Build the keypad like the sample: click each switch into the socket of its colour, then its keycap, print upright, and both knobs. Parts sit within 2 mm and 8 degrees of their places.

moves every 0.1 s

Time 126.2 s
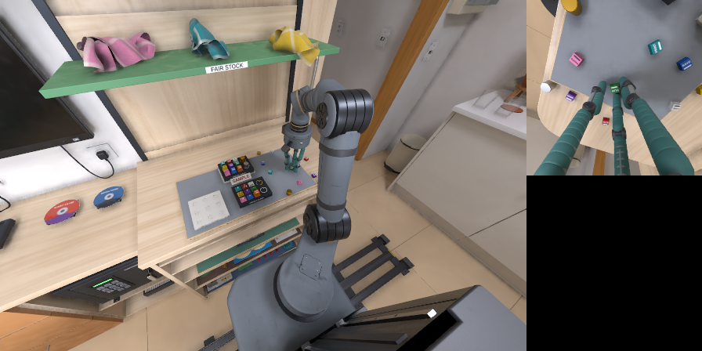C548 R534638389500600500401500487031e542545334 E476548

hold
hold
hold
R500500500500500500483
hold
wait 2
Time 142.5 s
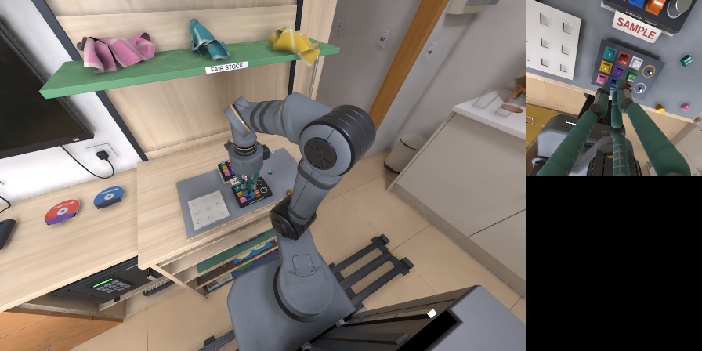C548 R490629347500600500505500600012e529542307 E476548

hold
hold
R500502500
R500506500
R500510499
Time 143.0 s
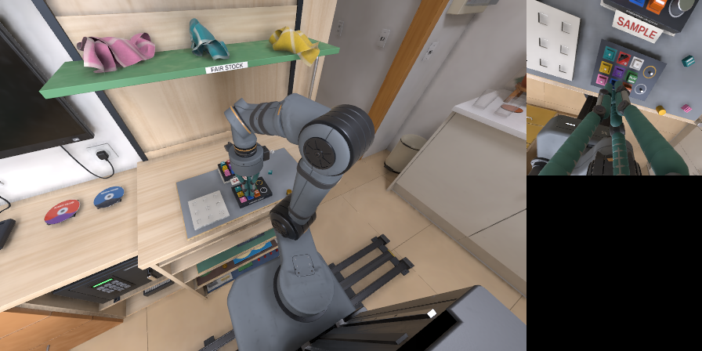C548 R489630347500600500505500600007e529542307 E476548

R500511500
R500511500
hold
hold
R500500500499500500515
R499490502
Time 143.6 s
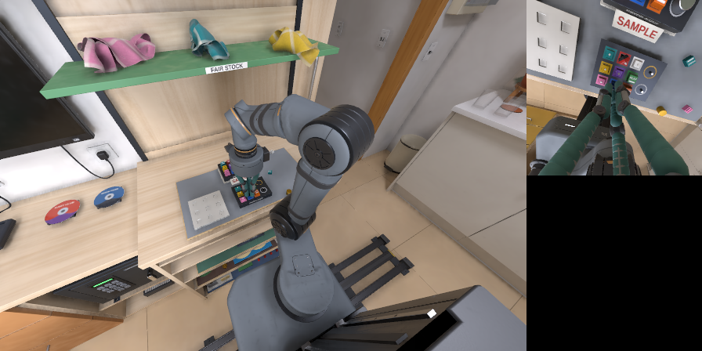C548 R489630347500600500505500600008e529542307 E476548

R496486511500505500500
R493490519500510500500
R491496523499514500500
R492499522500516500500
R495501514501514500500
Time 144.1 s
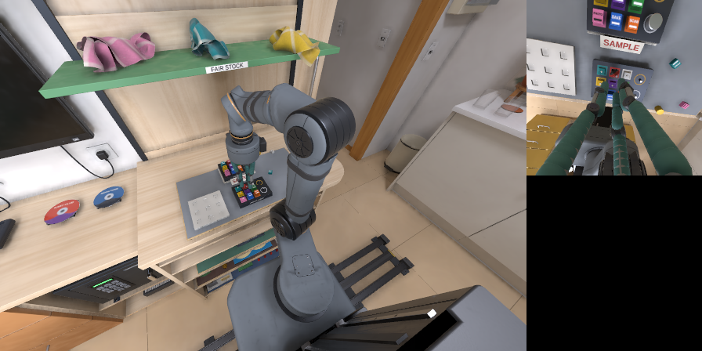C548 R486626356500600499524501597022e523541312 E476548

R497502508501509500500
hold
hold
hold
R500500500500500500500
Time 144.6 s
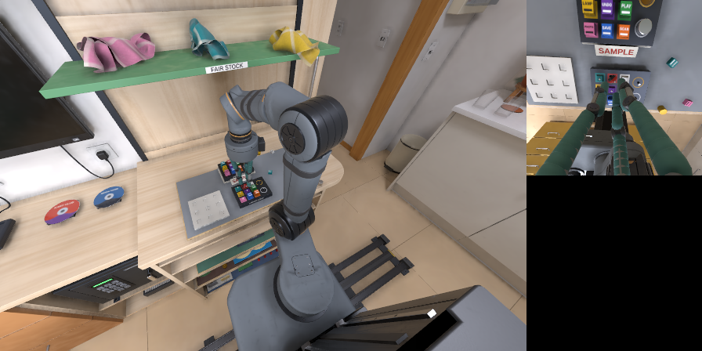C548 R485627359500600500532500595022e521541314 E476548

hold
R500500500
hold
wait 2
R498505505500501500500
R496509510500502500500
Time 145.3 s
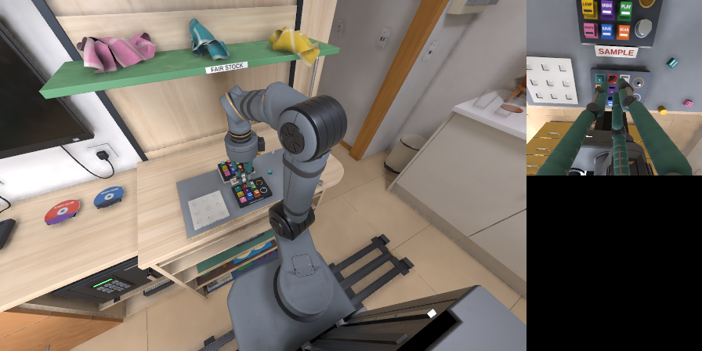C548 R485627360500600500533500595022e520541315 E476548

R496510509
R498509504
R499507501
R500505500
R500503500
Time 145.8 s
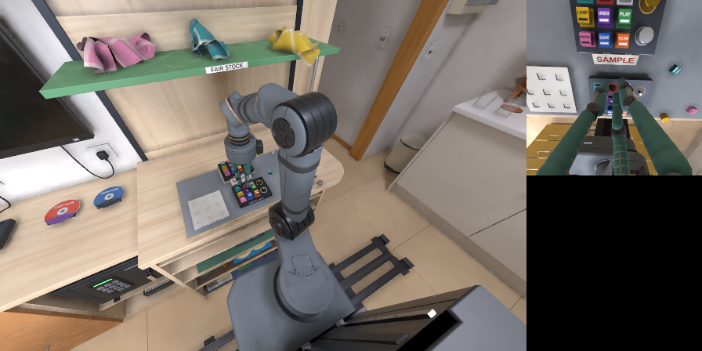C548 R484632362500600500534500594022e518541317 E476548

hold
hold
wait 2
R500500500500500500487
hold
hold
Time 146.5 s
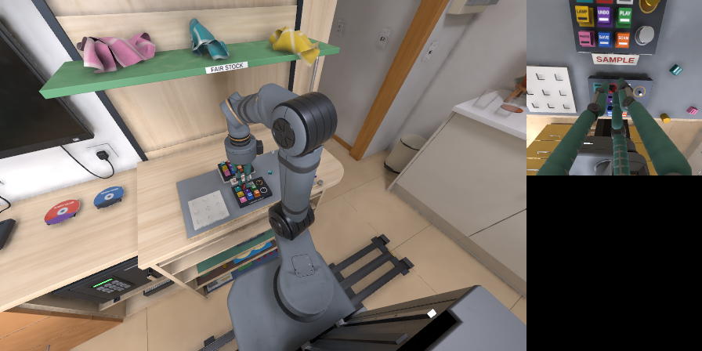C548 R484632362500600500534500594018e518541317 E476548

hold
hold
hold
hold
R500500500500500500504
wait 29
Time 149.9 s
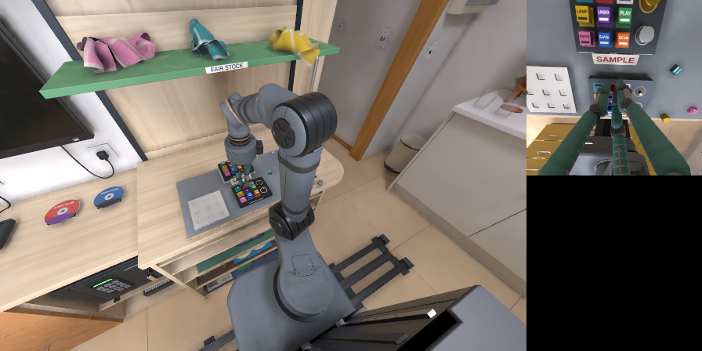C548 R484632362500600500534500594015e518541317 E476548

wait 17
R500499500
R500497500
R500493500
R500489500
R500487500
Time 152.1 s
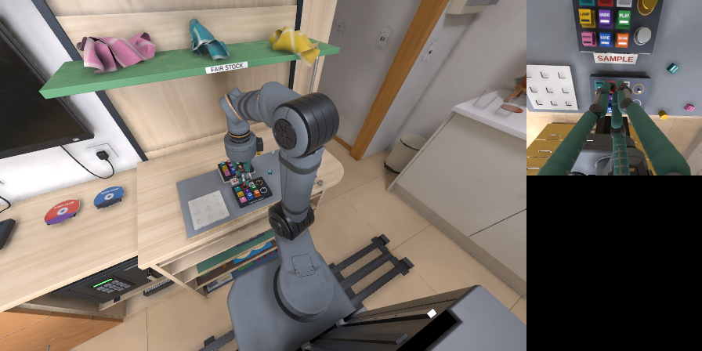C548 R484629362500600500534500594015e518541317 E476548

R500488500
R500492500
hold
hold
hold
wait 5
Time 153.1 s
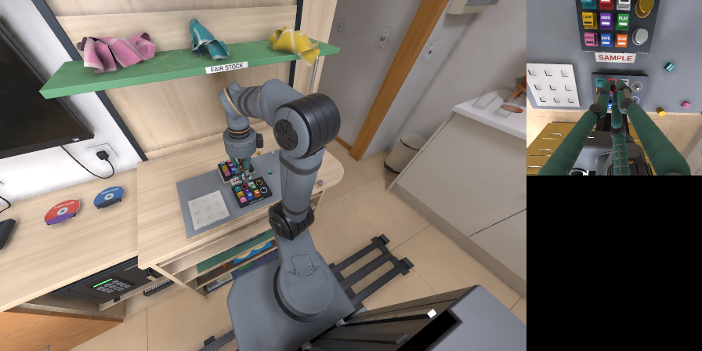C548 R484625362500600500534500594015e519541316 E476548

R506497501
R514495503
R529495507
R541498511
R548502512e524500499
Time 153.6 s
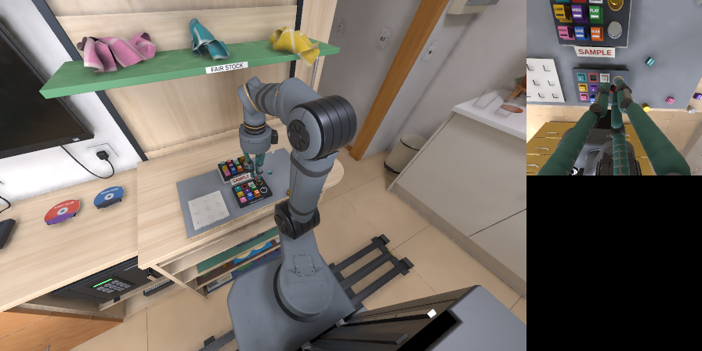C548 R496624365499600500534500594015e525541315 E476548

R550507512
R547512511
R540516510
R527520507
R516521504
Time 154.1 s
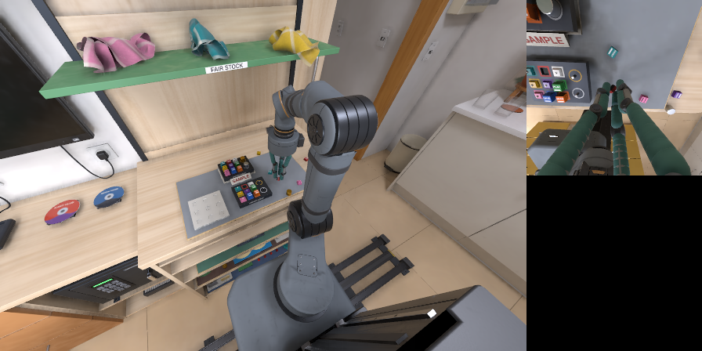C548 R519632370499600499534501594015e533541316 E476548

R506516502
R502510501
hold
hold
R499501500
R499501500500500500511
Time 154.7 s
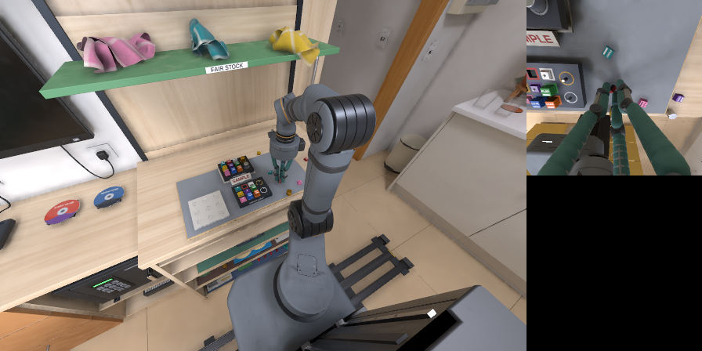C548 R520636370500600500534500594015e533541318 E476548

hold
hold
hold
hold
hold
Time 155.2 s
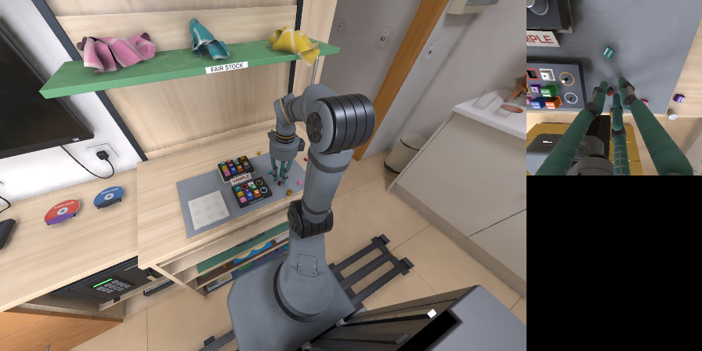C548 R520636370500600500534500594026e533541318 E476548

R500497500
R500493500
R502491496
R504492490
R505494487
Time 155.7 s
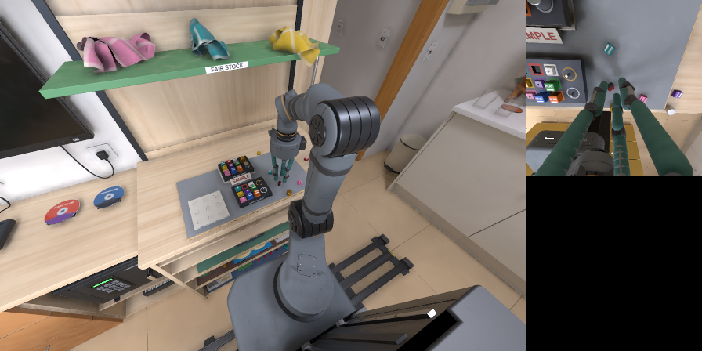C548 R520633368500600500534500594026e534541314 E476548

hold
hold
hold
hold
hold
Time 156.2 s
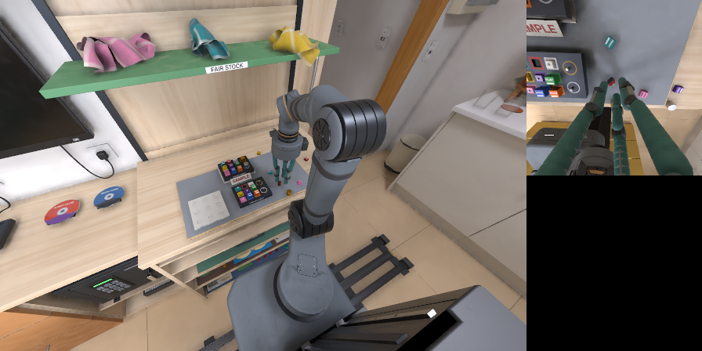C548 R521632366500600500534500594026e535541312 E476548

hold
hold
R499501500500513500500
R498503499500527500500
R497504499500531500500
R497504500500530500500
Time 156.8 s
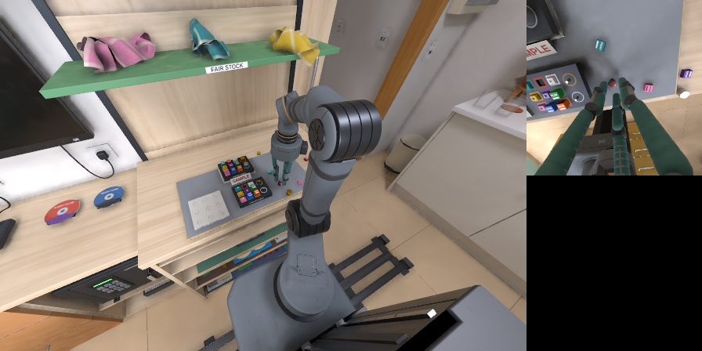C548 R520633366500600500561500579026e533541312 E476548

R498507500500522500500
R498511500500512500500
R499511500500505500500
R500508500
hold
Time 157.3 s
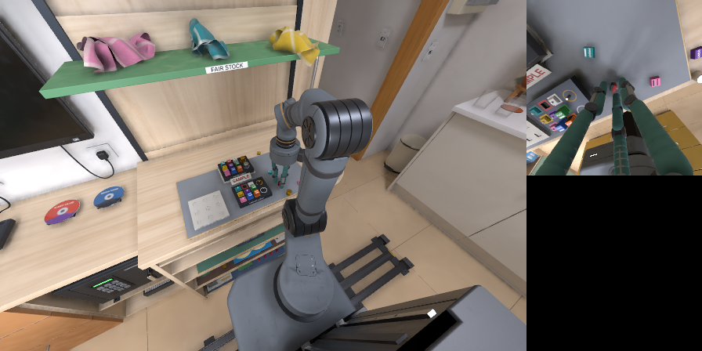C548 R520638366500600500578500563026e530541313 E476548

R500501500
hold
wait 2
R500500500500500500483
hold
hold
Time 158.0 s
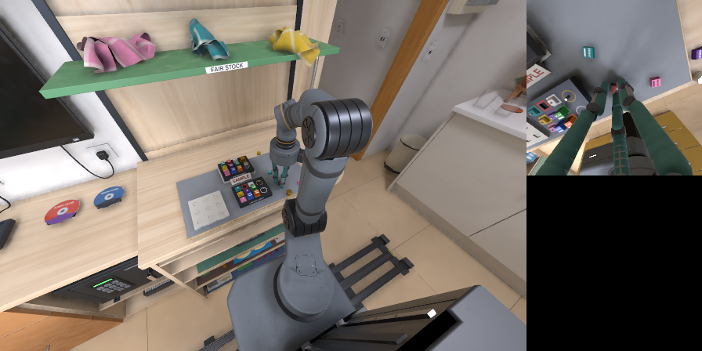C548 R520638366500600500578500563020e530541314 E476548

hold
hold
hold
R500500500500500500494
R500500500500500500504
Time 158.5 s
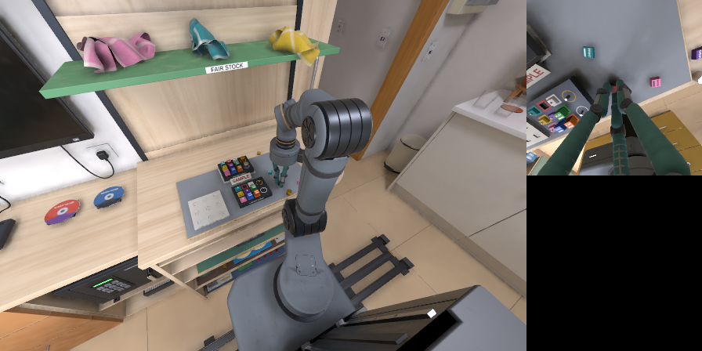C548 R520638366500600500578500563014e530541314 E476548

R500497500e504500500
R500491500
R499492502
R497500506
R496506507
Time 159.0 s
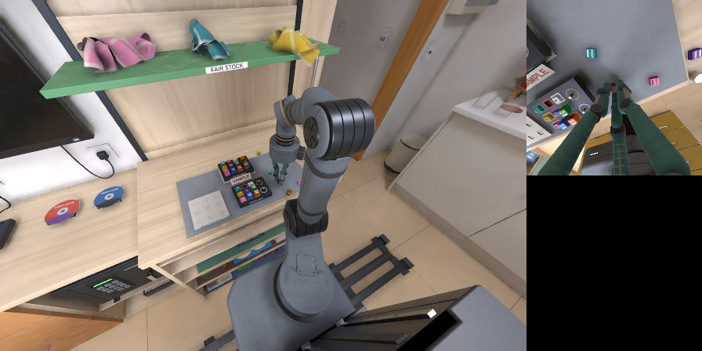C548 R519636368499600500578500563014e531541314 E476548

R498507504
R500504501
hold
hold
R500500500500500500512
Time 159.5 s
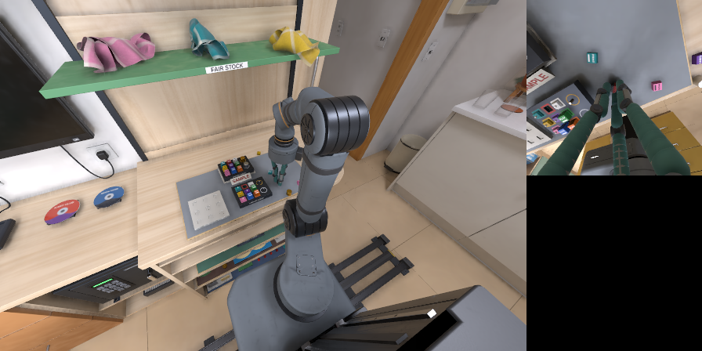C548 R519638369500600500578500563014e530541316 E476548

hold
hold
hold
R500499500
R500491500
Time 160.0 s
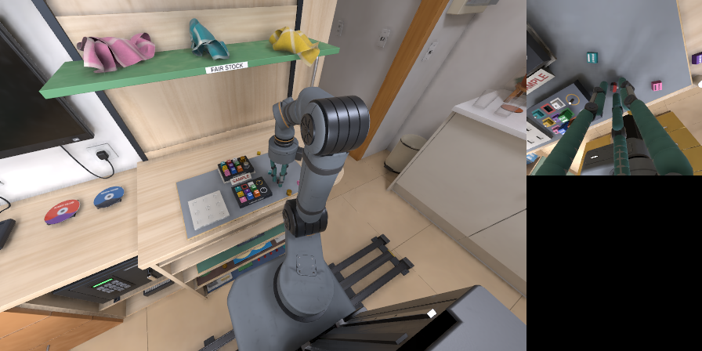C548 R519638368500600500578500563026e530541316 E476548

R500484499
R501485494
R503491490
R503496493
hold
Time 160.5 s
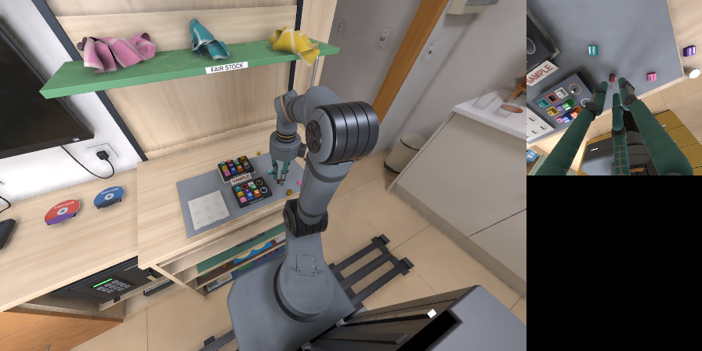C548 R519632366499600501578500563026e532541311 E476548

R500501500
hold
hold
hold
hold
R505501501500497500486
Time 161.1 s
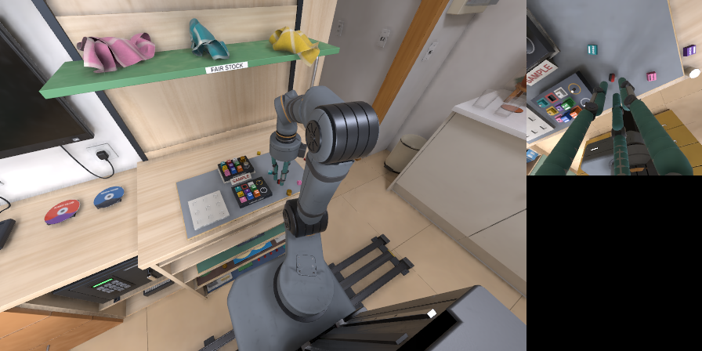C548 R519632366500600500578500563026e532541311 E476548

R511503502500495500500
R514503503500494500500
R513504503500494500500
R509506502500496499500
R505508501500498499500
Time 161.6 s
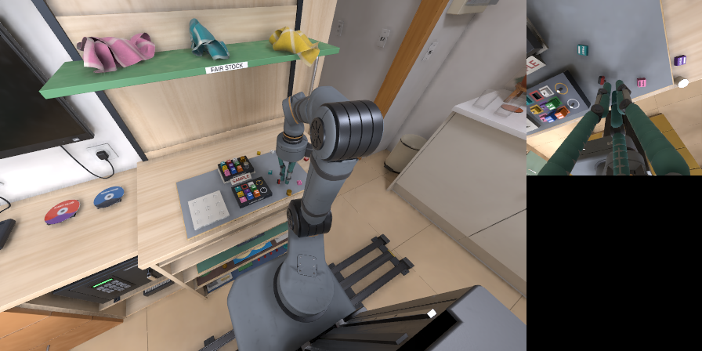C548 R525634367500600500571500570012e534541312 E476548

R502507500500499500500
R501505500
R500503500
hold
hold
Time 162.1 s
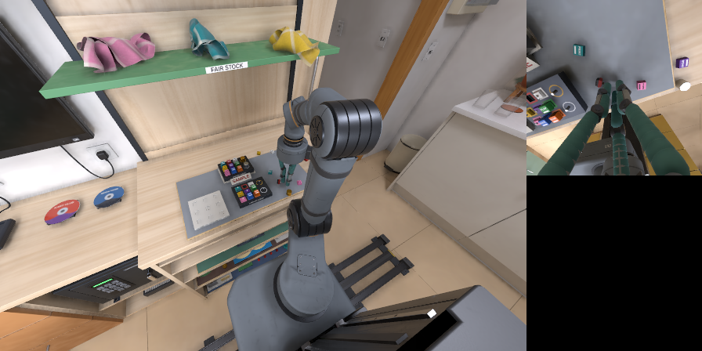C548 R526637367500600500570500571012e534541313 E476548

hold
hold
R497499501
R493499501
R493499502
R494499502
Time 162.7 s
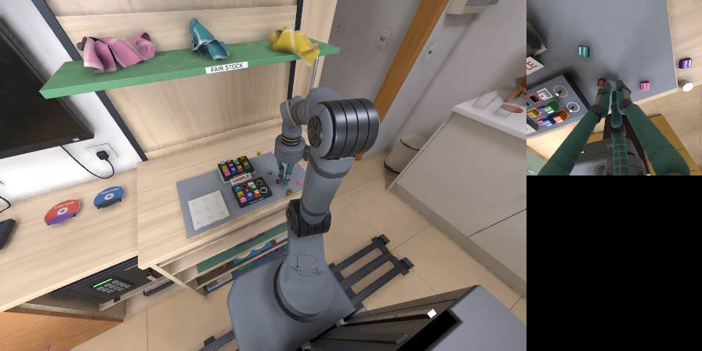C548 R524637367500600500570500571012e533541314 E476548

R495499501
R495499501
R495499501
R495499501
R494500501
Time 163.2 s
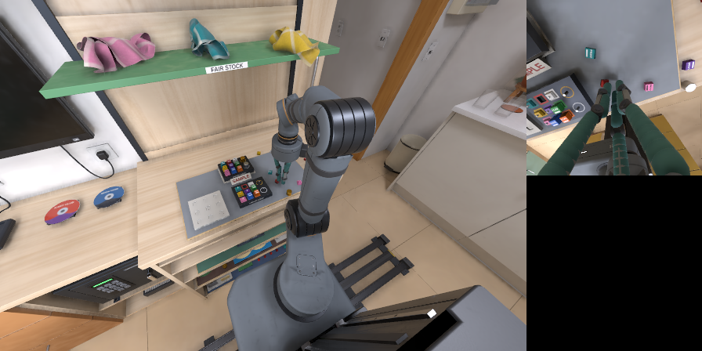C548 R521636368500600500570500571012e532541314 E476548

R494500501
R495500502
R496499502
R498496501
R498494499
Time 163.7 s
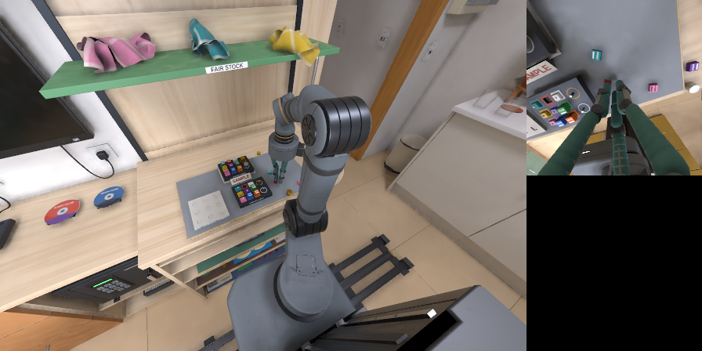C548 R519635369500600500570500571012e531541315 E476548

R493493496
R488494493
R490496495
hold
hold
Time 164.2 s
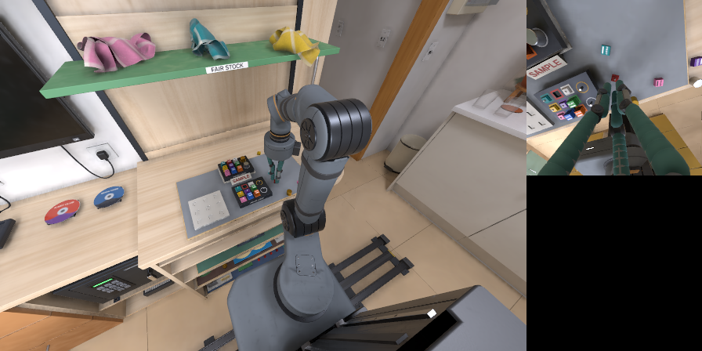C548 R515632367500600500570500571012e530541313 E476548

hold
hold
hold
hold
R500502502500485500517
R500504504500471500500
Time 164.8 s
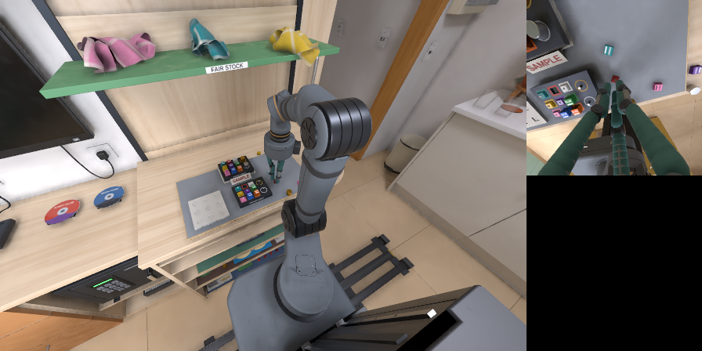C548 R515633367500600500559500581015e530541314 E476548

R500504505500466500500e508500508
R500504504500467500500
R500507503500476500500
R499509502501486500500
R500509501
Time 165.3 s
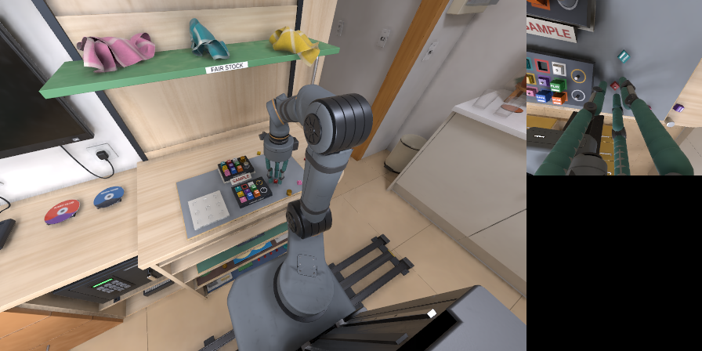C548 R515637369500600500518500598029e532541317 E476548

R501507499500499501500
hold
R500501500500500500500
hold
hold
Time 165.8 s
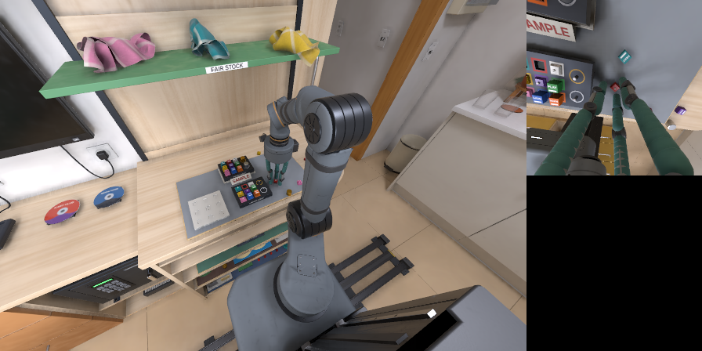C548 R515638369500600500518500598029e532541318 E476548

hold
R500500500500500500481
hold
hold
hold
hold
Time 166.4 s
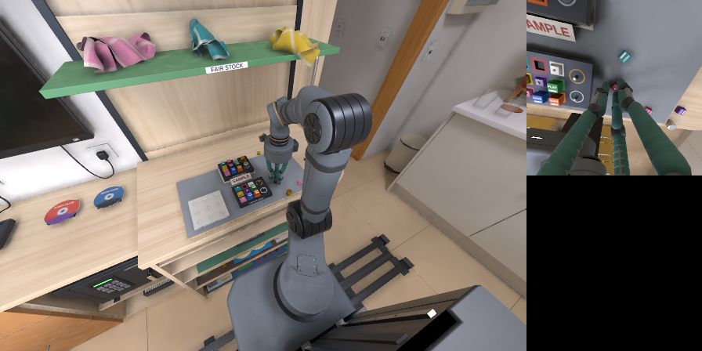C548 R515638369500600500518500598019e532541318 E476548

hold
hold
hold
R500497500
R500491500
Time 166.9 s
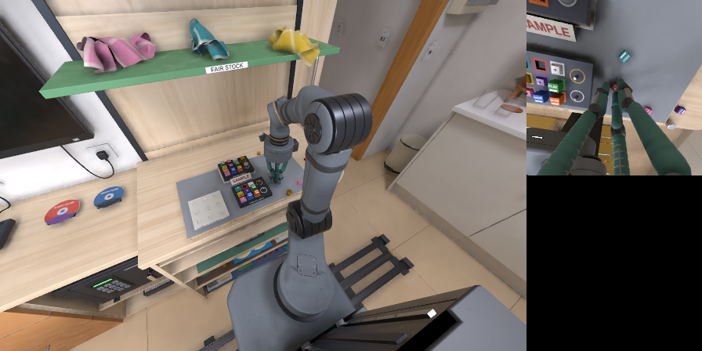C548 R515637369500600500518500598018e532541318 E476548

R496484499500498500500
R487477496500494500500
R474477492500487500500
R460482488500479500500
R453489486499475500500
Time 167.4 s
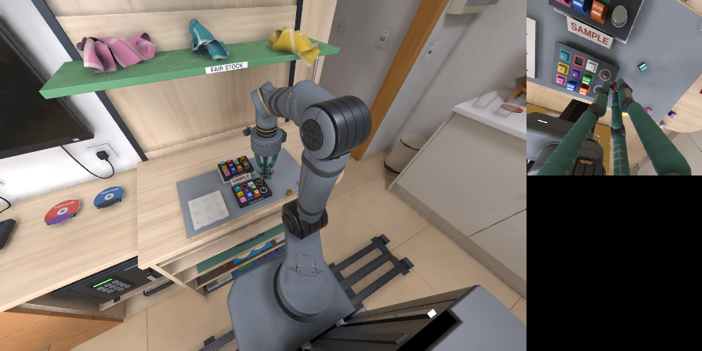C548 R502626365500600501494499600018e530541314 E476548

R453496485499474500500
R460502487500477500500
R469505490500481501500
R479507493500486501500
R488507497500492501500
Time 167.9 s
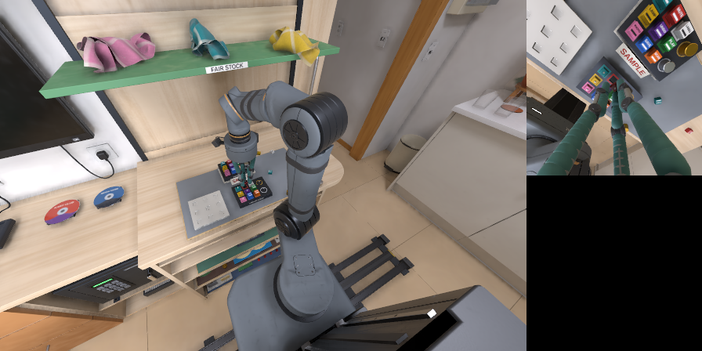C548 R485628360501600500460500592018e522541317 E476548

R495505499500496501500
hold
R500501500
hold
hold
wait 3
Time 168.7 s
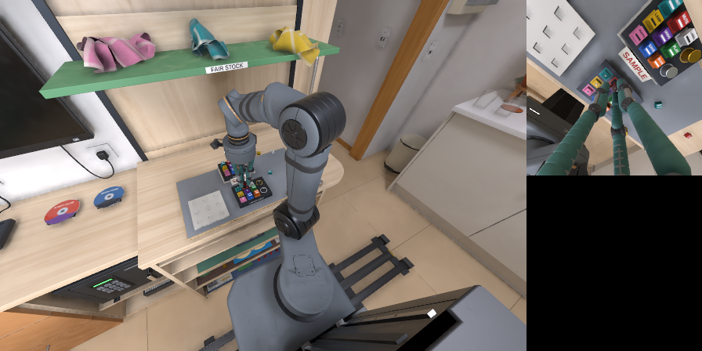C548 R483629360500600500457500590018e521541317 E476548

R501503500500494500500
R501506500500490500500
R501507500500493500500
R500506500
R500505500
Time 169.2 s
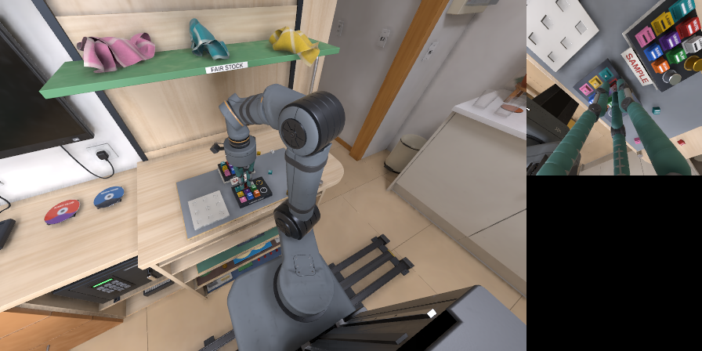C548 R484632360500600500448500586018e521541318 E476548

R500504500
R500502500
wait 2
R500502500499500500510
R500502500499500500504
hold
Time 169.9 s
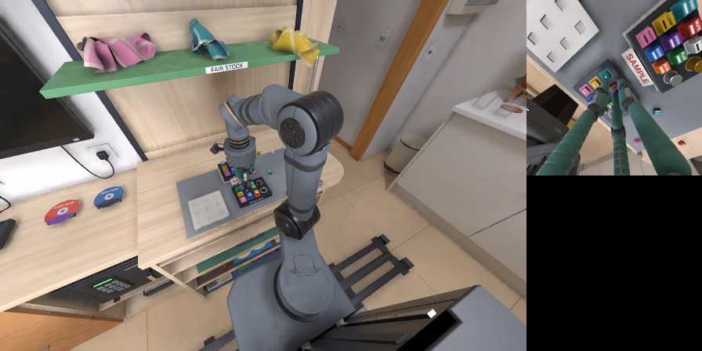C548 R484633360500600500448500586022e521541319 E476548

hold
R500500500
R500498500
R500496500
R500496501
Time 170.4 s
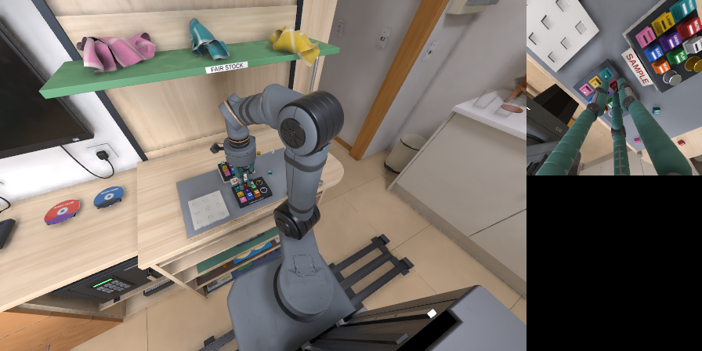C548 R484632360500600500448500586022e521541318 E476548

hold
hold
hold
R500499501500491500492
R500498502500482500500
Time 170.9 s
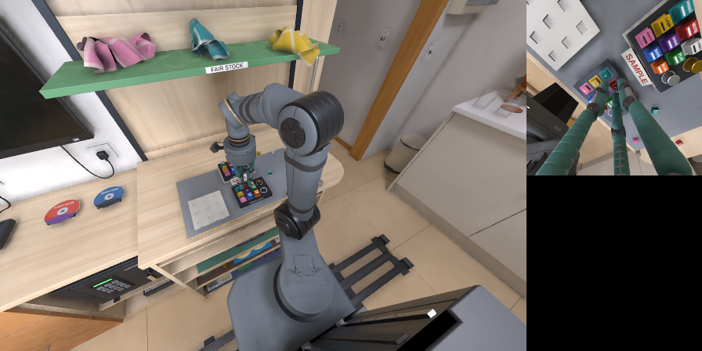C548 R484631360500600500444500583022e521541319 E476548

R500499501501473500500
R500500500500469500500
R500502499500480500500
R500503500500493500500
R499502500
